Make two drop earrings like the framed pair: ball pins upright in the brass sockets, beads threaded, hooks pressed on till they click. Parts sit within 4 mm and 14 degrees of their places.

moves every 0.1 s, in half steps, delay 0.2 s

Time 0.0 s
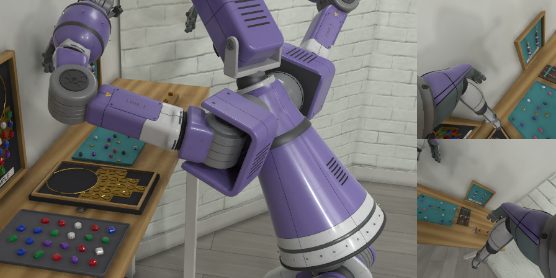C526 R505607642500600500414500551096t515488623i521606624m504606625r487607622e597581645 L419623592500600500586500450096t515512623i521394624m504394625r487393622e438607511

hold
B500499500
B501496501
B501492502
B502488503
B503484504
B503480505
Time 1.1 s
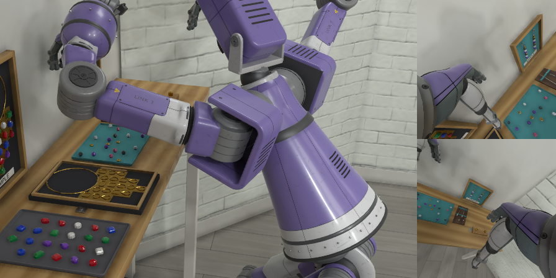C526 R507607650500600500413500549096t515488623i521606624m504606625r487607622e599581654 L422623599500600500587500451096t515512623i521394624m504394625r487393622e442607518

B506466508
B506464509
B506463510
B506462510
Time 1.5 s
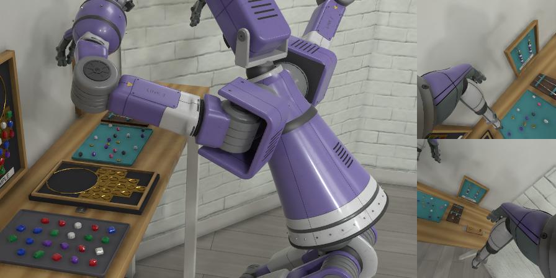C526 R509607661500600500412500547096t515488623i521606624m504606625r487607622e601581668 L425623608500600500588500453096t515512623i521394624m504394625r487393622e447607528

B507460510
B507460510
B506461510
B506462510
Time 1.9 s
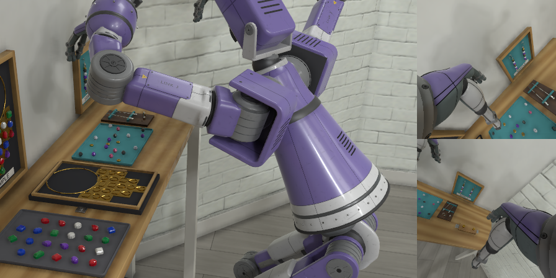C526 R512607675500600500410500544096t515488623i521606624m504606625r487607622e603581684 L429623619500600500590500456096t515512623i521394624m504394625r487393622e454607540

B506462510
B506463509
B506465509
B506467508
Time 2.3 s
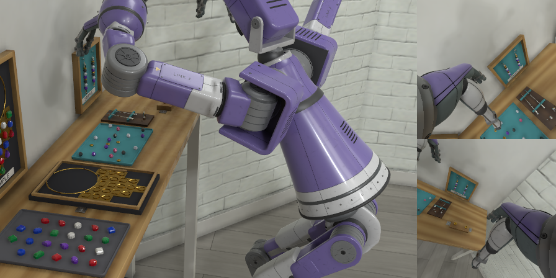C526 R514607691500600500409500541096t515488623i521606624m504606625r487607622e605581705 L433623633500600500591500459096t515512623i521394624m504394625r487393622e461607556

B505469508
B505473507
B504475507
B504478506
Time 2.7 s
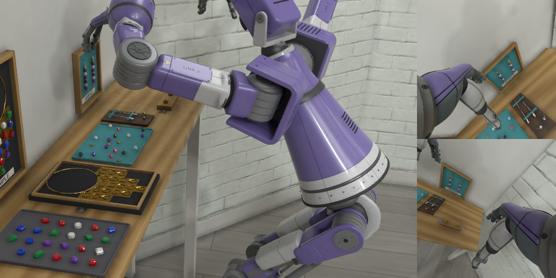C526 R515607704500600500408500539096t515488623i521606624m504606625r487607622e606581719 L436623643500600500592500461096t515512623i521394624m504394625r487393622e465607566

B503482505
B502486503
B501489502
B501493502
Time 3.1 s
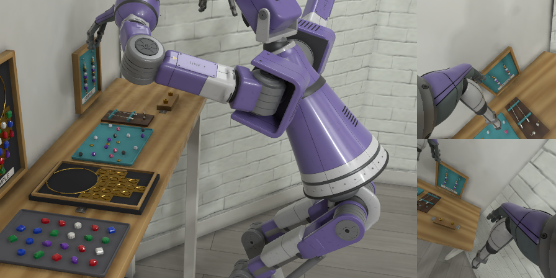C526 R515607711500600500407500538096t515488623i521606624m504606625r487607622e606581726 L437623649500600500593500462096t515512623i521394624m504394625r487393622e467607571

hold
hold
hold
hold
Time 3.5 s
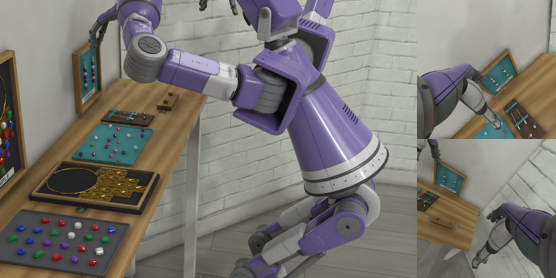C526 R516607714500600500407500537096t515488623i521606624m504606625r487607622e606581729 L438623651500600500593500463096t515512623i521394624m504394625r487393622e469607574

hold
hold
hold
hold
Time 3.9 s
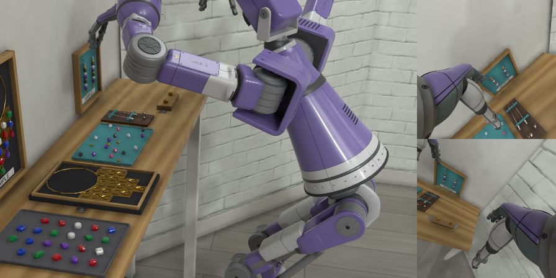C526 R516607713500600500407500537096t515488623i521606624m504606625r487607622e606581729 L438623651500600500593500463096t515512623i521394624m504394625r487393622e468607573

hold
R500502500 L500502500
Re500494503 Le500496497
Re502488504 Le501492496
Re503484505 Le501488496
Re503484505 L500504500e501488493
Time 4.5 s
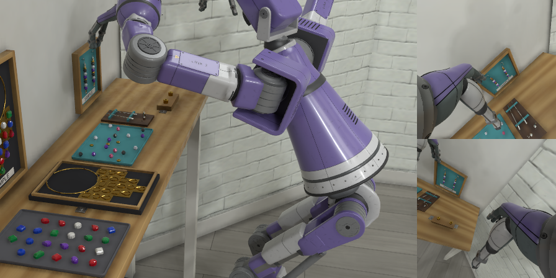C526 R516607713500600500407500537096t515488623i521606624m504606625r487607622e606581729 L438623651500600500593500463096t515512623i521394624m504394625r487393622e468607573

R500502500e503482505 Le501486493
Re503478505 Le502484491
R500502500e504474508 L500502500e504480493
Re504472508 Le505478491
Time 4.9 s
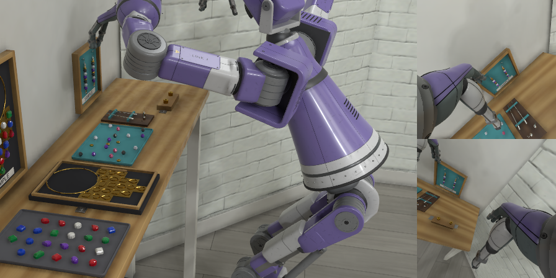C526 R516607713500600500407500537096t515488623i521606624m504606625r487607622e607576731 L438623651500600500593500463096t515512623i521394624m504394625r487393622e469603572

Re505468507 L499504502e505476491
R500504500e503466505 Le506476492
Re503462505 Le508472491
Re502460504 Le509470492
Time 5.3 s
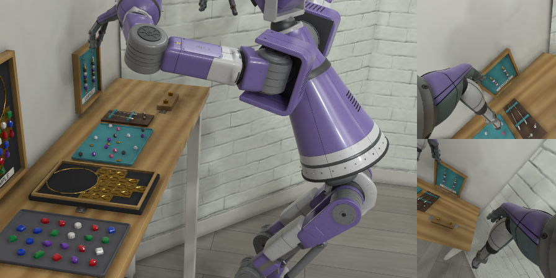C526 R516607713500600500407500537096t515488623i521606624m504606625r487607622e608572732 L438624651500600500593500463096t515512623i521394624m504394625r487393622e470599570

Re502458504 Le511472493
Re502454501 Le514470493
Re500450500 Le515468494
Re498452499 Le514470496
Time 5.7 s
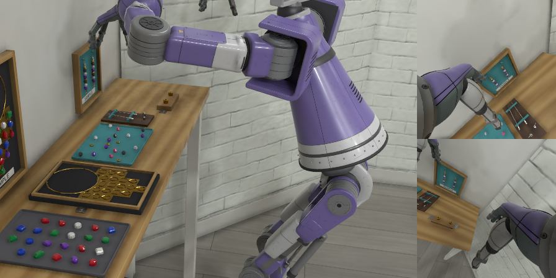C526 R516607713500600500407500537096t515488623i521606624m504606625r487607622e609563733 L438624651500600500593500463096t515512623i521394624m504394625r487393622e472593569

R500500500e497454497 L500500500e515472497
Re497458497 Le515474497
R500498500e498462496 L500498500e516476500
Re498468496 L501500498e514480499
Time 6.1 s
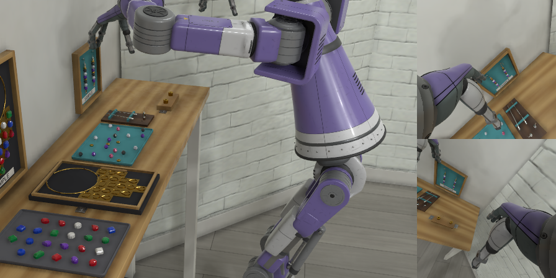C526 R515607713500600500407500537096t515488623i521606624m504606625r487607622e608553732 L438624651500600500593500463096t515512623i521394624m504394625r487393622e475587568

R500498500e498474496 L501498498e513484500
R500496500e500480497 L500496500e510486501
Re500486497 Le507490501
hold
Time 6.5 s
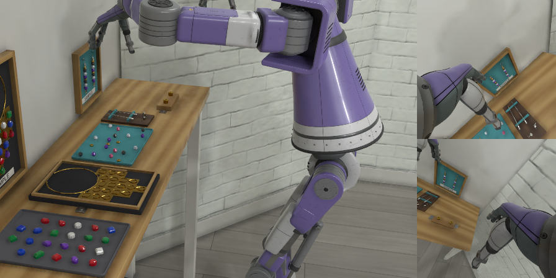C526 R515607713500600500407500537096t515488623i521606624m504606625r487607622e608546732 L438624651500600500593500463096t515512623i521394624m504394625r487393622e478582568

hold
hold
hold
hold
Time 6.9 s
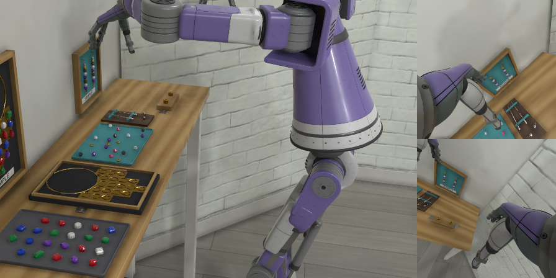C526 R515607713500600500407500537096t515488623i521606624m504606625r487607622e607544731 L438624651500600500593499463096t515512623i521394624m504394625r487393622e479581568

Li499500500m500508500r500502501
Li497500500m500530494r500525500
Li495500500m501553474r501555484
Li495500500m502551453r502560458
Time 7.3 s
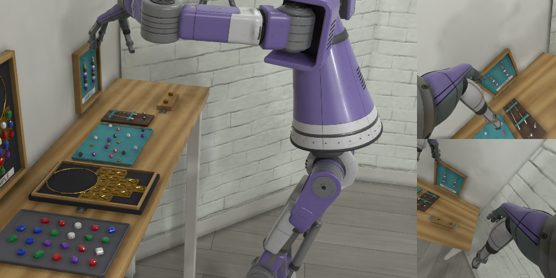C526 R515607713500600500407500537096t515488623i521606624m504606625r487607622e608544731 L438623651500600500593500463096t515512623i521394624m504395625r487393622e479581568

Lm502530457r502538446
Lr501512464
Lr501501484
Lm500501498r501500495
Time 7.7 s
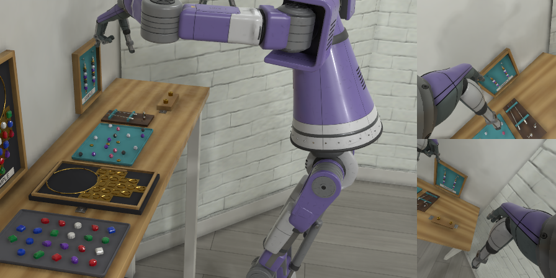C526 R515607713500600500407500537096t515488623i521606624m504606625r487607622e608544731 L438623651500600500593500463072t515512623i515395624m506455579r489460575e479581568

hold
hold
Rm500497500
Ri498500500m500480498r500487501
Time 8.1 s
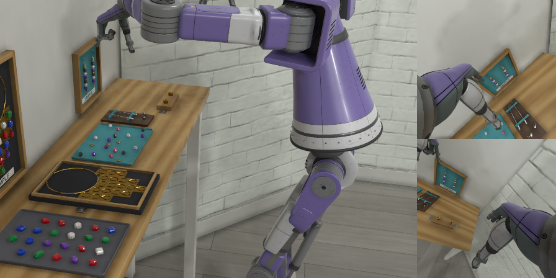C526 R515607713500600500407500537096t515488623i521606624m504606625r487607622e608544731 L438623651500600500593500463072t515512623i515395624m506457575r490459566e479581568

Ri496500500m501453483r500460494
Ri495500500m502444459r502439468
Rm502460454r503449451
Ri498500500m501484467r503476453
hold
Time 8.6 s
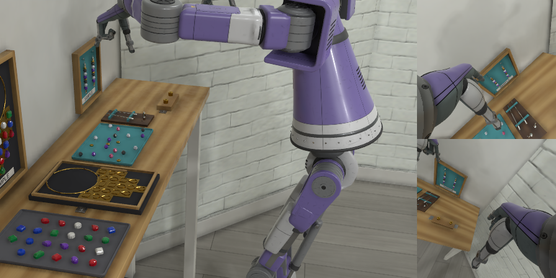C526 R515607713500600500407500537079t515488623i517606624m505559608r487565614e608544731 L438623651500600500593500463072t515512623i515395624m506457575r490459566e479581568

Rm500500496
Rr500500497
hold
hold
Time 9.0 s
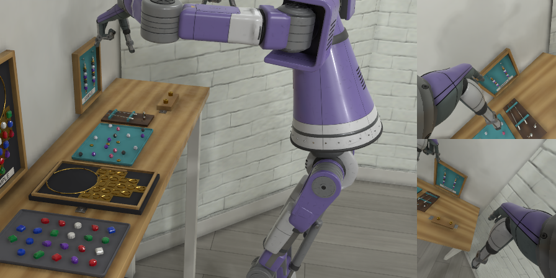C526 R515607713500600500407500537072t515488623i516605624m506543575r490541567e608544731 L438623651500600500593500463072t515512623i515395624m506457575r490459566e479581568

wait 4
R495504506496498505500
R487512515491494511500e514532517
R480522527485490518500e524556525
R472530534480488525500e528580531
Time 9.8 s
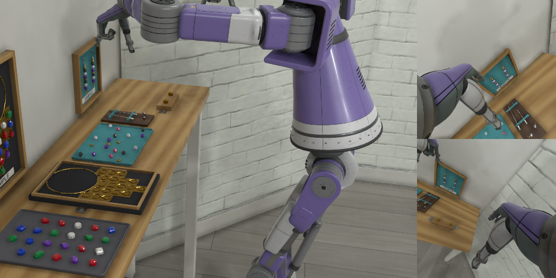C526 R515608714498600498407499537072t515488623i516605624m506544575r490540566e608545732 L438623651500600500593500463072t515512623i515395624m506457575r490459566e479581568

R469544534479486529500e524602533
R466550529480486533500e523612529
R466556519485486534500e516610521
R470556508487488531500e508600512
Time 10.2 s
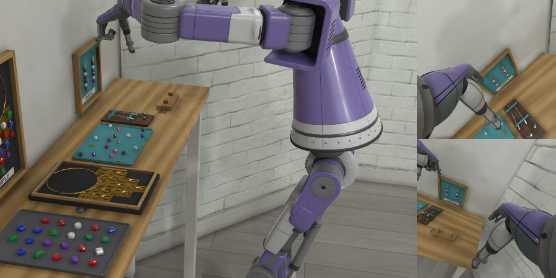C526 R508615720480596483405486528072t515488623i516606624m506544575r490540566e613561738 L438623651500600500593500463072t515512623i515395624m506457575r490459566e479581568

R474548500490490525500e504584508
R484534497494492516500
R491516498498496509500
hold
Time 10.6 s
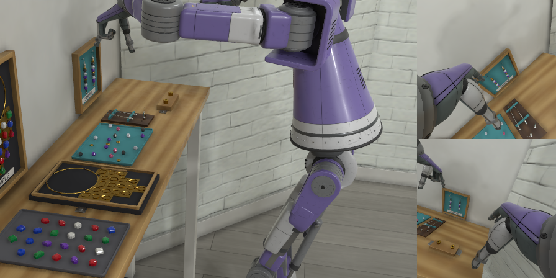C526 R501625721463589472408469522072t515488623i516606624m506544575r490540566e615582741 L438623651500600500593500463072t515512623i515395624m506457575r490459566e479580568

hold
R500500500
hold
hold
hold
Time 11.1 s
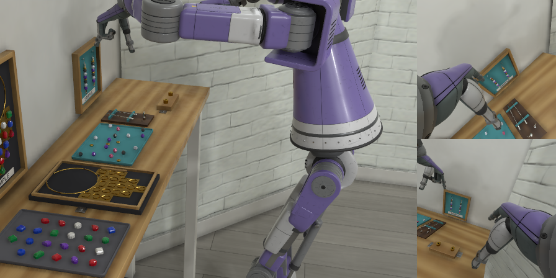C526 R501626721461588471408467521072t515488623i516606624m506544575r490540566e615585741 L438623651500600500593500463072t515512623i515395624m506457575r490459566e479581568

R480514499505496504500t500501500i500499500e486578498 L500512497502514501500t500499500i500504501
R459530497509490508500t500506502i500494502 L500524497503530503500t500494502i500512502
R438542493512482510500t500512501i500489501 L498532496503536500500t500488501i500517497
R433544493515480513500t500514500i500485498 L497526497504536501500t500486501i500514495
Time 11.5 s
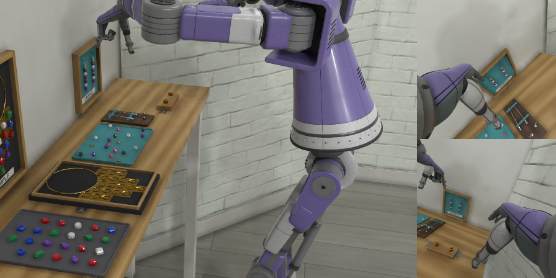C526 R497630721460588473408464517069t515489623i516604624m506544575r490540566e612600741 L438626651499600501588501453068t515511623i515400625m506457575r490459566e479583565

R430550491517480514500t500511498i500488496 L498530496504536501500t500489498i500511488
R428552492517480514500t500509493i500490489 L498530496504536501500t500491493i501511485
R430550494517482514500t500511487i500489485 L498530496503536500500t500489486i501511488
R431550495517482514500t501511485i501489487 L498530496503536500500t500489484i501510494
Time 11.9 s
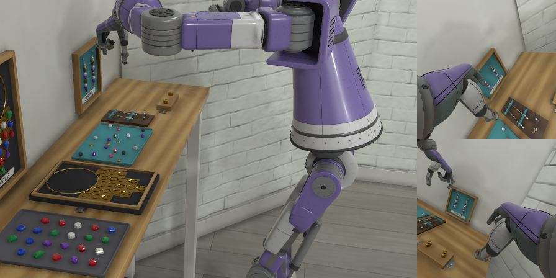C526 R483638719456587476411455501047t515504623i516588622m506544575r490540566e601615738 L437631650499600503575503434044t515496624i515417616m506457575r490459566e480586561

R431550495517480514500t501510488i501490493 L498530496504536501500t501489488i501509499
R431550495517480514500t501512494i501490498 L498530496504538501500t501489494i501512500
R438546493515482513500i501495500 L498530496504538501500t501490498i500505500e504516498
R450536495512486510500t501510500i501495500 L497530497504536501500t501490500i501505500e503516503
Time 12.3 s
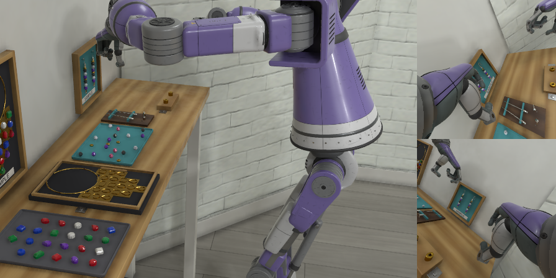C526 R468649718451585479417448483026t517518607i517573608m506544575r490540566e587626733 L437637650500600506555505417024t516482607i517430608m506457575r490459566e481591558

R473518498508492506500t500502500i500499500 L497528497503536503500t501493500i500503500
R490510499t500500499i501493498m500500498r500500498 L500534497502536501500t500494500
Rt500496500i500497500m500500499r500499500 L500528497504536501500t499503499i500503499m500500499
R502500501t500502500m500500501r500500501 L498530496504538501500t500498498i501508497m500500497r500500498
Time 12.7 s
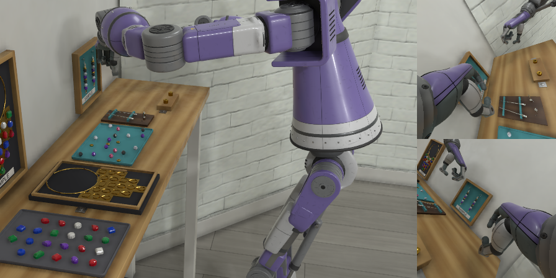C526 R459655717448583480422444472014t517526606i517567607m506544574r490540566e575632726 L437645649501600508528508404008t517470606i518437608m506457574r490459566e481596560

Rt500503499i500498499m500500501r500500501 L497532495503538503500t500499500i500501500m500499500r499500500
Rt501509497i502492497m500500498r500501498 L498532496503536503500i500498501m500500501
Rt500501500i500499500m500501500r499500500 L498532496503536503500t501500500i500499500r500500501
Rt500500501i499503501m500500501r500500501 L500532497504536501500t501499500i500498500m500500501
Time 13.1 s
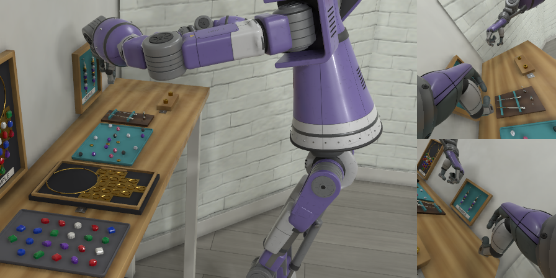C526 R459655717448583480422444472011t517528606i518564607m506543574r490540566e576632726 L436650648503599510505510401006t517469606i518441607m506457573r490459565e481601563

Rr500500501 L501536496503530500500t500499500
L502540494502522501500
L503550497
L503554503
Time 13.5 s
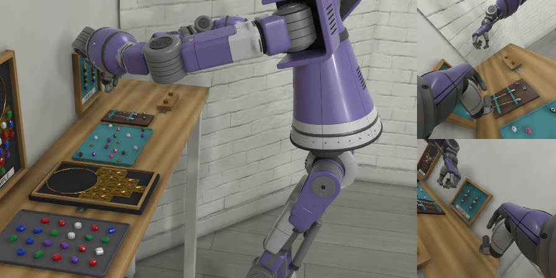C526 R459655717448583481422444472010t517529606i518565607m506543574r490540566e576632726 L436658647505599512481513403006t518468606i518438607m506457574r490459566e481606571

L501552511
L497540516
L497524513
hold
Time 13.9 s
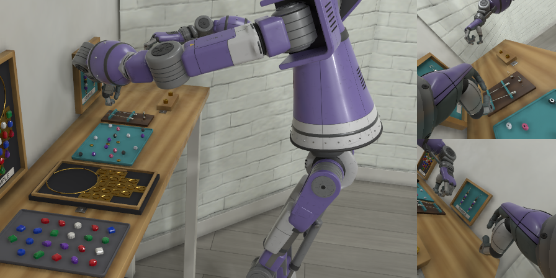C526 R460655717448583481422444472010t517529606i517565607m506543575r490541566e576632726 L437668649505599512478513403006t517468606i518438607m506456574r490459566e483611575

hold
hold
hold
hold
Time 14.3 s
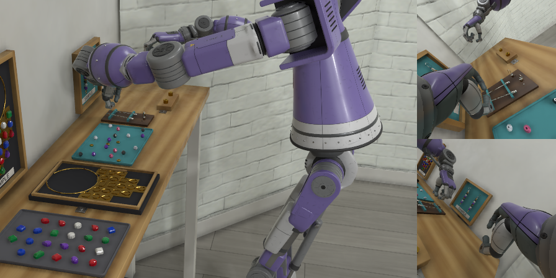C526 R460655717448583481422444472010t517529606i517565607m506543575r490541566e576632726 L437670650505599512479513403006t517468606i518438607m506456574r490459566e483612579

L502518504500502500500
L503538505
L503546505498502499500
L502540504
L503528503
